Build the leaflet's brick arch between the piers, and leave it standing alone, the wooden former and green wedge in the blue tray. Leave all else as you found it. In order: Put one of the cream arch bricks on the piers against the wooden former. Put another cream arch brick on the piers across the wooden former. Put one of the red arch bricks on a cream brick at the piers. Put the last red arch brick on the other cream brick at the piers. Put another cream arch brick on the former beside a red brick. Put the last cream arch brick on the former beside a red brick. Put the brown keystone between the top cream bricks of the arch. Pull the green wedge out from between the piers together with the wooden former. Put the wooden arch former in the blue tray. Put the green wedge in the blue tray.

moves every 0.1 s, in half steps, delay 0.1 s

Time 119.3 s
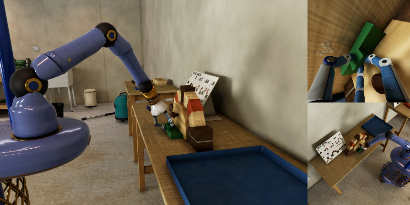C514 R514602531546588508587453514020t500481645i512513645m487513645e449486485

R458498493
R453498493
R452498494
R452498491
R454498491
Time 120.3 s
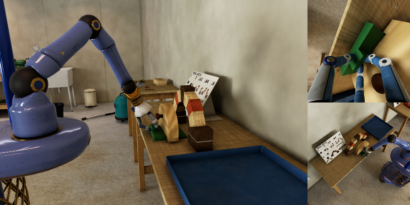C514 R495602527546589508587453514021t500481646i512513645m487513645e433478492

Rt500493501i509502501m492501501e496498502
Rt500493501i509501501m492500501
Ri508500501m493499501
R500500500t500499500i506498501m495498501
Rm496497500
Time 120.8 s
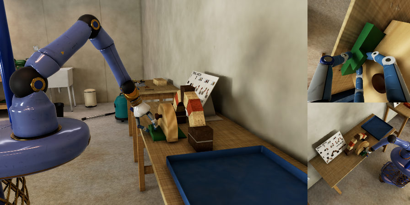C514 R494602527546588508587453514039t500473647i524515647m476515647e433478493

Ri503498500
Ri501498500
Rm500498500
Ri499498499m501498499
Ri498498499
Rt500497500i501500499m499499499
R497492499i501501499m498500500
R495486498t500497500
R492480498504500498500
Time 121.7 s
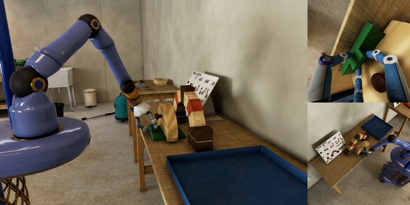C514 R494601527546588508587453514045t500471647i527515646m473515647e432477492

R486476496505500497500
R487484498505498497500m501499499e460490515
R497494499i499500500m502499499e462504523
Rm501501500e471508522
Rm501501500e479506516
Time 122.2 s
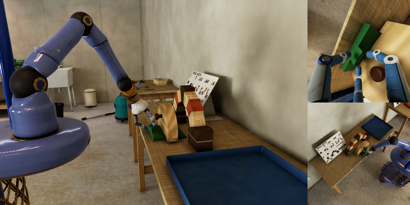C514 R492598527547587511587452513044t500470647i526515646m474514646e424476495

Re482506514
Re485506510
Re487506509
hold
R499498498t500497500i502502500m498501500e488502507
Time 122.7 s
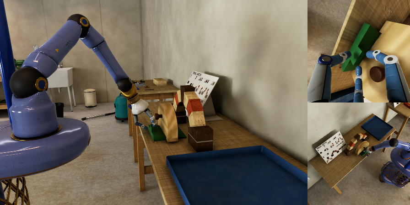C514 R492598527547587511586452513044t500470647i526515646m474515646e420477498

R489490497510498497500i503502500m497502500
R479482495520496491500t500497500
R474480494526498486500
R476482493528502485500
R481484494525508482500
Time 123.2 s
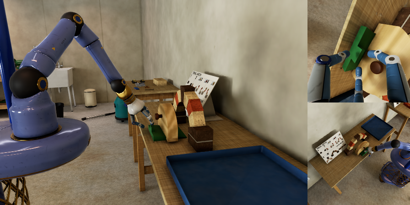C514 R487594526554580527582443505051t500467647i529517646m471517646e412475499

R487484498522516481500
R491484500521522480500
R496484500519526481500
R497486499518526479500
R500488500522526477500
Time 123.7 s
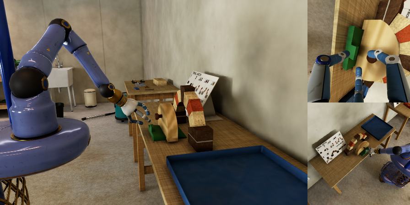C514 R486589526571564529570432478051t500467647i529517646m471517646e394482506

R503492501523526476500
R505498502524524478500e431576532
R506502503524522478500
R506502503524520478500
R507504501524518478500
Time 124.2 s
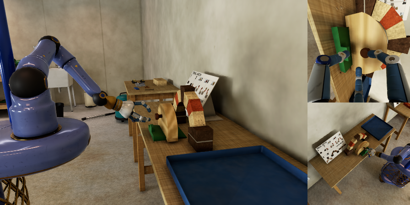C514 R488587526587542524548429449051t500467647i529517646m471517646e378501513

R507504501526516477500
R507504501528514476500
R508504502528514476500
R509504500529512478500
R507502501529510478500
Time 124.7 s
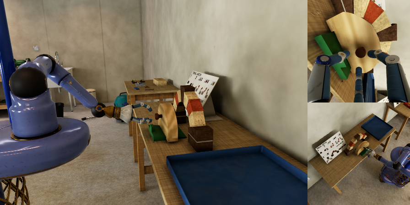C514 R490588527596518519526438426051t500467647i529517646m471517646e371520516

R507502501527508479500
R507502501522506481500
R504502500515504485500
R503502501509502491500
R503500501504500495500e495516498
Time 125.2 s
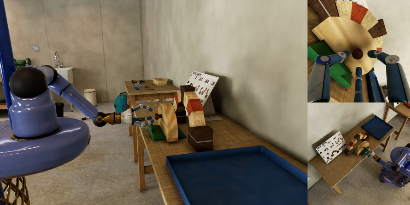C514 R492588527599500516514449415051t500467647i529517646m471517646e372530516

R502500499e497508499
Re500500500
hold
hold
hold
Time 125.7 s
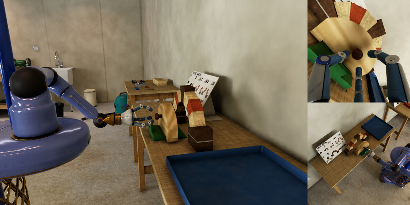C514 R492588527599500516514450415051t500467647i529517646m471517646e371531516

R505500502
R513502502
R525504505501500502500
R533504507
R536502508
R534500504
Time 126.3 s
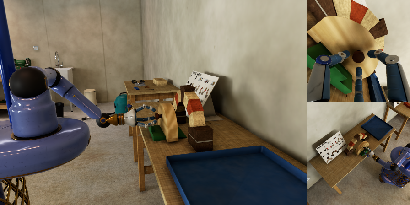C514 R498588528599500516514450414051t500467647i529517646m471517646e377533517

R524500503500500500500
R514500501e507508501
R505498502
hold
hold
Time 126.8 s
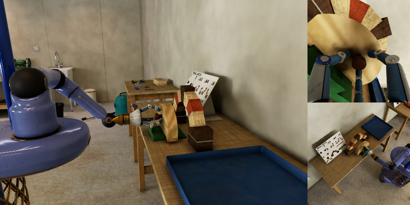C514 R502588529599500516514450414051t500467647i529517646m471517646e379534518

Rt500503500i498499500m502499500
Rt500509500i493496500m507496500
Rt500512500i490495500m510494500
Rt500512500i490495500m510494500
Rt500511500i490494500m510494500
Rt500505500i491495500m506496500
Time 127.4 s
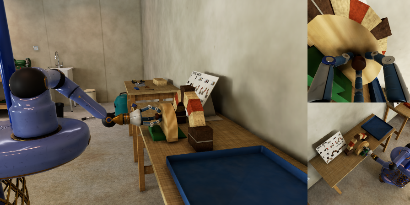C514 R502588529599500516514450414028t500480647i519512646m481511647e379534518

Rt500500499i496497500m505497500
Rt500506497i496498498m506497497
R499500498t500515493i487492492m515491491
Rt500522489i478488485m523487484
Rt500521488i477487484m524486483
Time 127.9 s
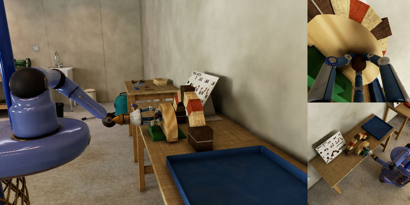C514 R502588529599500516514450414014t500485645i513507645m487508645e380534518

Rt500519490
Rt500518490i479488485
Rm523485484
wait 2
Re533460507
R497502499
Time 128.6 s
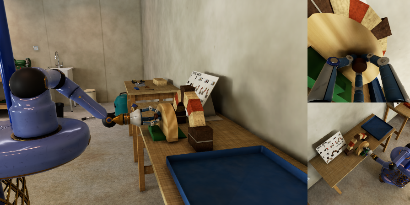C514 R502588529599500515513450414012t500487645i512507644m487508645e383531518

Re587424506
Rt500517491m522486485e620408499
R503502501499500503500e614422489
Re605446480
Re604458474
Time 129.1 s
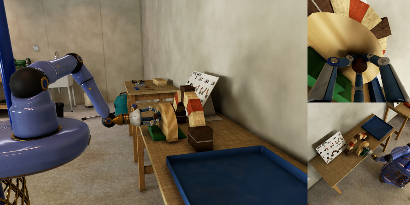C514 R502588529599500515513450414012t500487645i512507644m488508645e408514517

R501502502e605468467
Re604476460
R499498503t500515492i479488487m521485485e582482463
R498492501e541486478
R496480497
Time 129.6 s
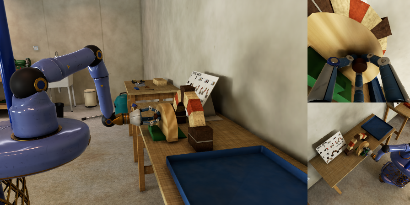C514 R502588529599500515513450414012t500487645i512507644m487508645e429508509

R492462493501498502500i481490488m521487486
R494450480501498506500t500515492m520488487
R503442464499500512500i482491488
R514438442498500517500t500514493i483491489m519489488
R524438421495500525500
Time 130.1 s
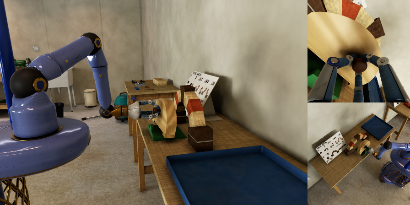C514 R502576522598510516519451415012t500487645i512507645m486507645e430490502

R530440407495502530500t500513493
R531442402495502532500i484492489
R531446402495502532500m518490489
R529452401496502531500
R529462401496500531500i483492489m520489488
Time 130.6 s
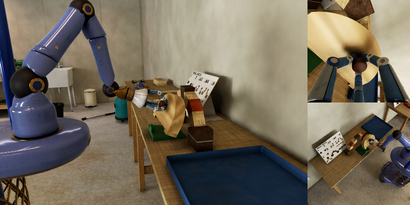C514 R511563496590540514533454418012t500486645i512507645m486507645e430461474

R528474396496500534500
R529484394496500534500
R527490393496500534500
R526494391496500534500
R527498390496500534500
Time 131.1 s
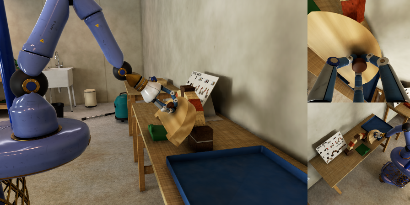C514 R518561467572568512548463420012t500486645i511507645m486507645e428451450

R530500391495500532500
R532504394495500532500
R537510399495500532500
R543516402495500532500
R547522405497500533500
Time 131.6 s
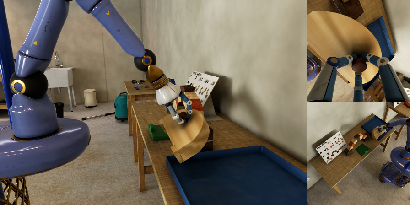C514 R527565439548588507557475422012t500486645i511507645m486507645e438455427

R547526407497500533500
R549530406495500532500
R551530405495500532500t499514493i484491489m521490487
R552530406495500532500
R549530413495500532500e578606467
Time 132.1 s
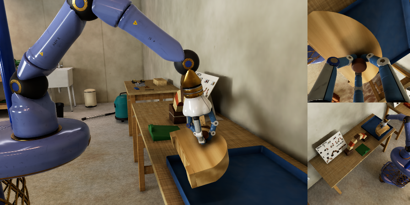C514 R540575413518598503563491423012t500486645i511507645m486507645e457474414

R543532427494500531500
R532532445495500528500
R521526466496500522500
R510518485496500514500
R503508496497500506500
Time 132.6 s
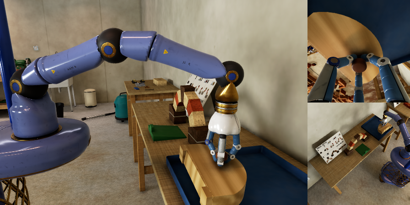C514 R547584400494600500564503423012t500487646i512507644m486508645e472502412

R500500500
hold
hold
hold
hold
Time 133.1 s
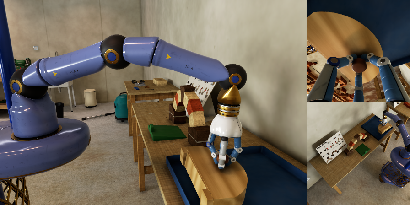C514 R547584400494600499564503423012t500487645i512507644m486508645e473503413

R496496502497498499500
R495502503493498499500
R496508505489498497500t499513493i484491490m520489487
R496514505488498495500
R496516505491498496500
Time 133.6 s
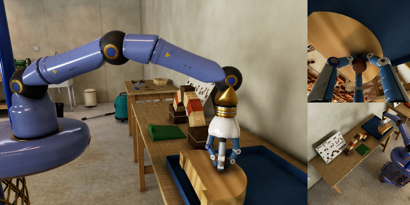C514 R547587401497600492565496424012t500486645i512507644m486508645e472499415

R496518502
R498514501497500499500
R498506501
hold
hold
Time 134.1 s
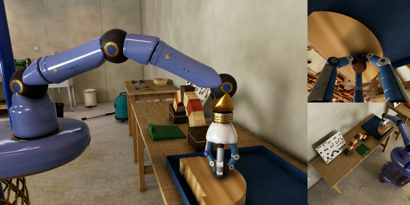C514 R546591401498599489565493424012t500486646i512507644m486508645e472499416

hold
hold
R498494501499500503500
R497494499
R497494499
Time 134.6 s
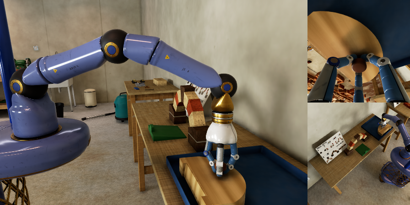C514 R546591401497599489565494424012t500486646i512507644m486507645e472500416

hold
Rt499513493m521489486
Rt499513493
Rt499513493
R498498501t499513493
R498502501t499513493
R498504501t499513493
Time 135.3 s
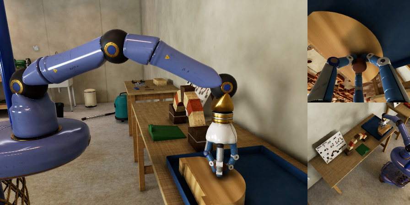C514 R546592401498599489565493424012t500486646i512507644m486508645e472500416

R500504500t499513493i484492491
R500506500t499513493
R498506501t499513493
R498506501500500500500t499513493
R498504501t499513493i485491491
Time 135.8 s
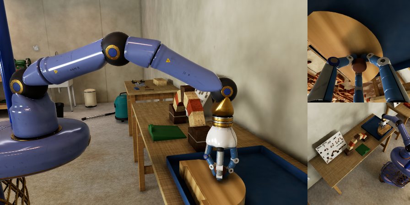C514 R546595401498599489565493425012t500486645i512507644m486508645e473501416

R500504500t499513493
R500506500t498513493
R498494501t498513493
Rt498513493
R500494500t498513493
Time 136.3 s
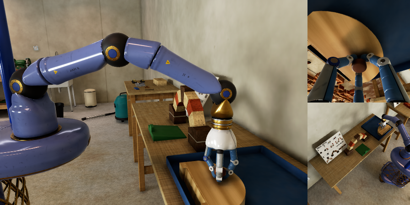C514 R546596401498599490565493424012t500487645i512507644m487508645e473502416

Rt498513493
Rt498513493
Rt498513493
R498500501500500500500t499511495i487493493m517491490
Rt500504498i495497498m507496497
Rt500499500i501500500m499500500
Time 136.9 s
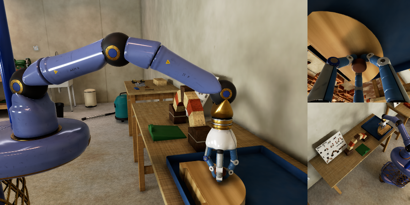C514 R546596401499599490565493424013t500486645i512507645m486508646e473501415

Rt500499500i501500500m499500500
Rt500498500i501501500m499501500
Rt500497500i501501499m499501499
Rt500493500i504503500m496502499
Rt500485501i512507501m489506500
Rt500482501i512507502m488507501
Rt500483501m492505501
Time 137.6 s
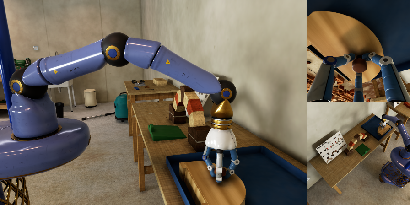C514 R546596401498599490565493424033t500476645i521512646m478512646e473502416

R500500500t500487501
hold
Rt500500501i497498499m504498499
R500502500t500511498i489493496m512493496
Rt500519495i479488491m521488491
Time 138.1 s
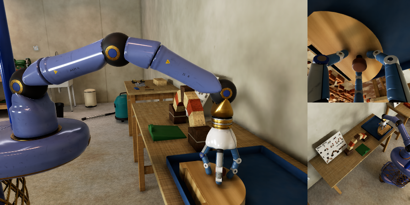C514 R546595401498599490565494424047t500463646i525515646m475515646e473502416

Rt500521493i479488489m521488489
Rt500496503i511506504m489506504
Rt500488505i517511506m483510506
Rt500487505i520513507m480512506
Rt500492502i508505502m493505502
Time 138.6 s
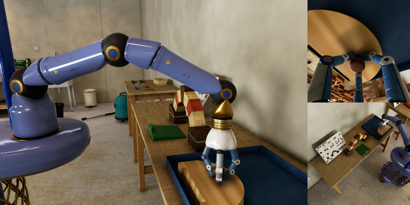C514 R546595401498599490565493424041t500472646i524514646m475514647e473502416

Ri501501500m500500499
Rt500493501i502500500m501499499
R500498500t500492501i503501500m499500500
R498490501i502501500m498501500
R500474500t500496500m499501500
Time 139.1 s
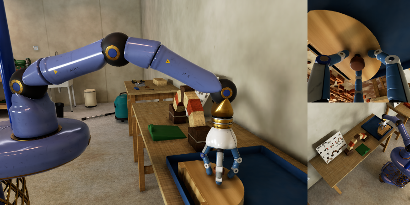C514 R546594401498599490565494424056t500462648i530517647m470517647e473501416

R501460497500498500500t500502499
R504446486501494497500t500504499
R506436474503490496500
R499440478503488496500
R491452491502484495500t500502500i498499500m502499500
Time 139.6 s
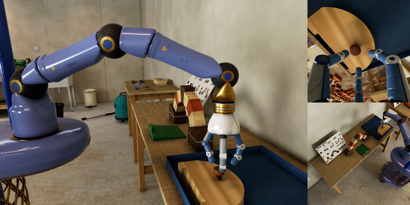C514 R547580397501600491570493429054t500465647i530518647m470517647e469494413

R477466524503482494500t500502499i497498499m503498499
R461478555503482494500t500509497i488493496m512493496
R454488579503482494500t500501500i499499500m501500500
R449494591502480495500t500506499i492495498m508496498
R448496594502480495500t500498502i504502502m496502502
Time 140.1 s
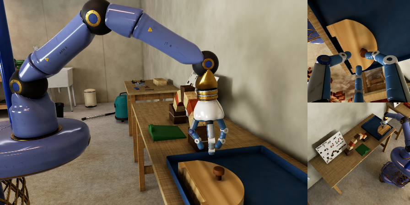C514 R537575412509599494581489442041t500470646i524514645m476514645e459476417

R447496596502482495500t500499501e462448527
R447496596501482493500
R449498595502480492500
R448498594502480495500
R448496594502482495500
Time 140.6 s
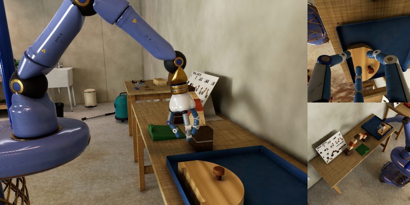C514 R523575438517598497589483458046t500469646i527515647m473515647e449463427

R447496596501482493500
R446496599501480493500
R446496599501480493500
R447498596499482494500
R448498594498482492500
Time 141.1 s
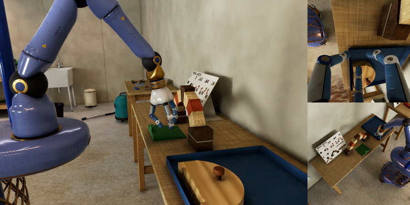C514 R509574464525597500593476474046t500469646i527515647m473515647e441456440

R451498594498482492500
R453502595498482492500e478496544
R458508595498480492500e484502547
R462516598498480492500e490506558
R467520599498482492500
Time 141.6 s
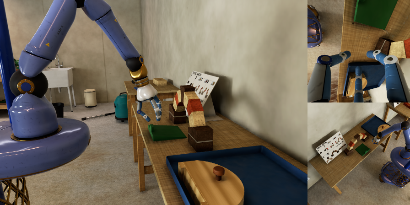C514 R497575490532595503594468491046t500469646i527515647m473515647e435455454

R471526602497482490500
R472530604497482490500
R472532601497482490500
R475532593497482490500
R482530576497484490500
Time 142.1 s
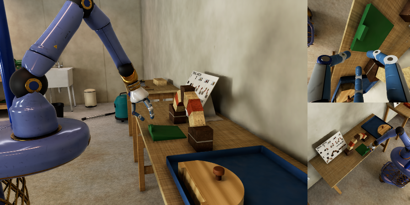C514 R489583518539592506591460508046t500469646i527515647m473515647e432463474

R488528558498486492500
R496522534499490494500
R501516515500494496500
hold
R500502500
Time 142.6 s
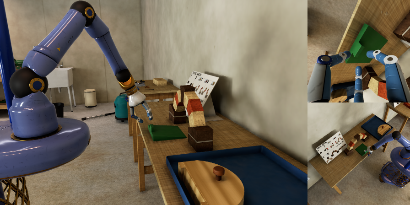C514 R488589526543590507589456515046t500469646i527515647m473515647e430468483

hold
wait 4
R502500499
hold
hold
R500500500
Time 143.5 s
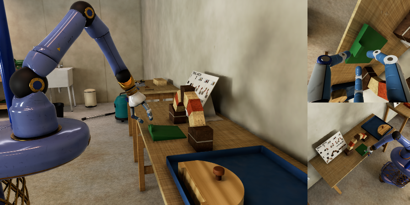C514 R488589526543590508588456515046t500469646i527515647m473515647e430468483

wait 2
R504504500
R509510500
R514522501
R519532501500502500500e521526514
R520538503
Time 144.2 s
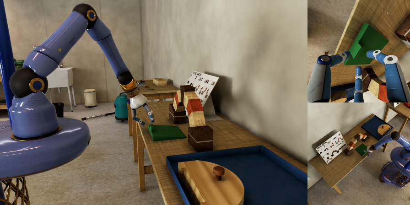C514 R491593527543590507589456515046t500469646i527515647m473515647e433471485

R517540502
R513536502
R509530500
R505520502
R503510501
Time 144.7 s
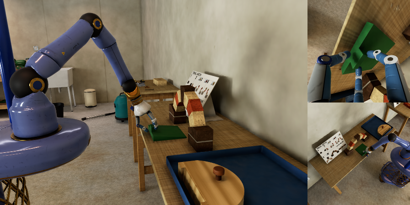C514 R494602527543590507589456515046t500469646i527516647m473515647e436478490

hold
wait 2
Rt500502500i498499500m502499500
Rt500505500i495497500m505498500
Rm505498500
Rt500505500i495497500m505497500
